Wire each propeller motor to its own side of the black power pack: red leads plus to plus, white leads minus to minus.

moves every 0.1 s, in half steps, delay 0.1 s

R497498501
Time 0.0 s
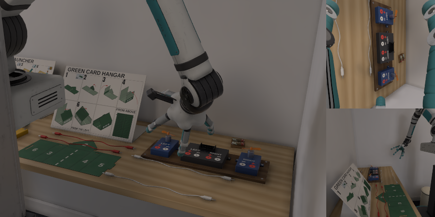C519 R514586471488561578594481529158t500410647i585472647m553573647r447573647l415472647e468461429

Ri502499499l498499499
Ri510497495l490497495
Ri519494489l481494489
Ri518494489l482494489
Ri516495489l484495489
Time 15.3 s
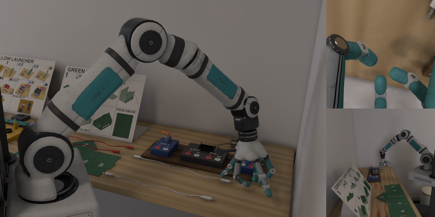C519 R575644488517597482588493547026t500479633i612464630m513517633r487517633l388464630e487529461

R465490548508446521500
R461496552510438522500
R461498552512438521500
R464498545512444517500
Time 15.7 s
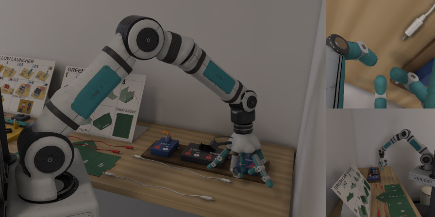C519 R568642498508599491566501575026t500479633i612464630m513517633r487517633l388464630e485528462

R473498536511454514500
R484498521507474508500
hold
hold
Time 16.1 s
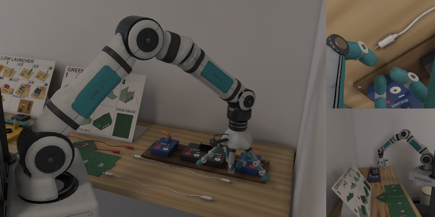C519 R562642506500600500538500592026t500479633i612464630m513517633r487517633l388464630e485528463

hold
R493504497
R484514497500502500500
R472530498
R466540498500504500500
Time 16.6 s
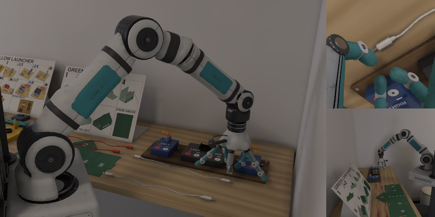C519 R561643506500600500539500592026t500479633i612464630m513517633r487517633l388464630e484528464

R470544498
R479538497500502500500
R488530497500502500500
R495520498
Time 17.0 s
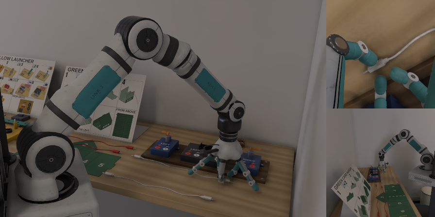C519 R555652506500600500540500591026t500479633i612464630m513517633r487517633l388464630e485529465

R499510497
Rm500501500
hold
Rt500502500i501500499m499500501r501498500l499499499
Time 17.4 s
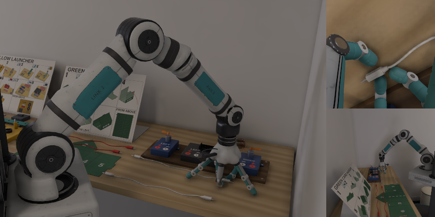C519 R555655506500600500541500591025t500479633i612464630m512516632r487517633l388464630e485529465

Rt500505500m497497501r503496500
hold
Rt500505500m496497500r503496500l499500499
Rt500505500i502499498m497496500r503496500
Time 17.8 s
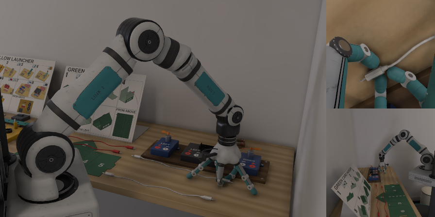C519 R555655506500600500541500591017t500484632i611464631m510513633r490514632l388463629e485529465

Rt500505500m497496500r503496500
Rt500505500m497496500r503496500
Rt500499500m497496500r500501500
Rt500502498i501500499m499499498r501498498l499500499
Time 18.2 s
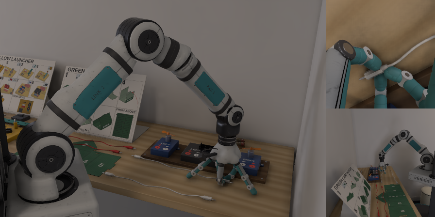C519 R555655506500600500541500591009t500488633i612464630m507510633r492511633l389464631e485529466

Rt500505496i498501502m498497496r503496496l502500501
Rt500508494i494502505m497496495r504494495l505502504
Rt500507495i492502506l506502505
Rt500506496i493502506l506502505
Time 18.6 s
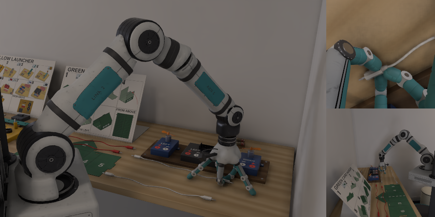C519 R555655506500600500541500591008t500488632i609465633m507509632r493511632l392465634e485529466

Ri494502505l506502505
Ri494502505
hold
R498502499i493502505l506502504
R498500499
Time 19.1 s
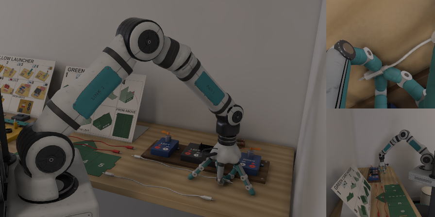C519 R555655506500600499541501591008t500489632i606466635m507509632r493511632l395466636e485529466

R496494498503500499500
R494478499504500495500i494502505l506502504
R491458500509500491500i494502504l506502504
R483430503515500481500i495502504l507502504
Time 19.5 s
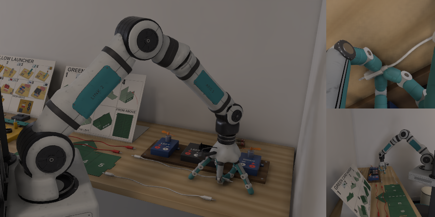C519 R554653506501600500541499591008t500489632i602467638m507509632r493511632l399467639e484528465

R475410506520500472500
R470394508525500465500i497501501l505502503
R467386509526500461500i501500499l505502503
R466382507527500460500i501499499
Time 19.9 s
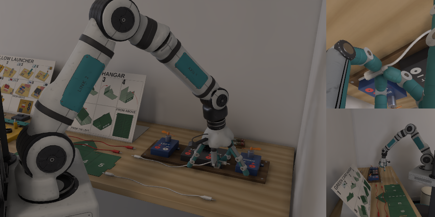C519 R550636508520597514539479590008t500489632i597469642m507509632r493511632l406469643e468514456

R469384506527500460500i497501501
R483398490523500464500
R502414468515502472500
R527436440504502477500i496501502
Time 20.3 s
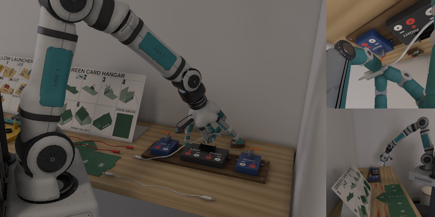C519 R545611510547583531529453583008t500489632i594469643m507509632r493511632l409471645e444505443

R545454421494504484500
R552470414489504491500
R553480418488504492500
R544492437486498496500
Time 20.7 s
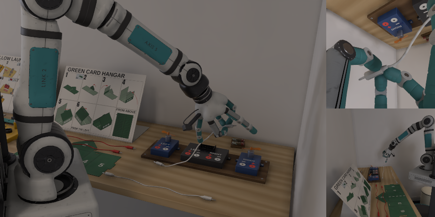C519 R553601495557577529525451583008t500489632i590470645m507509632r493511632l409471645e437504437

R535504461480490500500
R526522486474478504500
R523534504468468507500
R520546514465458510500
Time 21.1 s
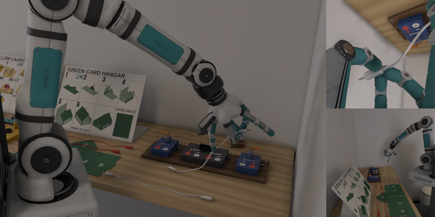C519 R561602486556580522517462591008t500489632i590471645m507509632r493511632l409471645e443504439

R520550518463452514500
R520552518465450515500
R522552519467448516500
R522552519468444516500
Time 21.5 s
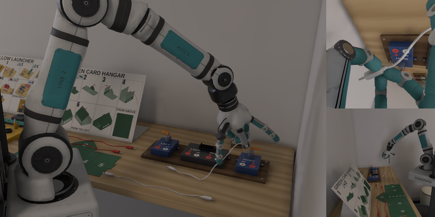C519 R565613489541590516487488598008t500489632i590471645m507509632r493511632l409471645e457508445

R523552517472444518500
R521552516475444517500
R520554518478442519500
R520554518480442520500
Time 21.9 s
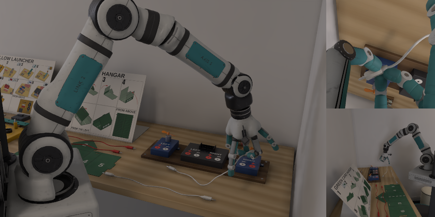C519 R570624493523597509449504586008t500489632i590471645m507509632r493511632l409471645e473516452

R522554519484442521500
R520556518487446518500
R519558517491452516500
R516552518496464509500
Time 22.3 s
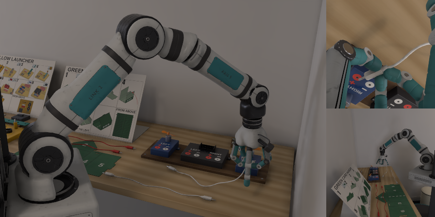C519 R574637498506600502417503556008t500489632i590471645m507509632r493511632l409471645e487528459

R514546517498476504500
R510532516499486502500
R507520514500494500500
R503508508
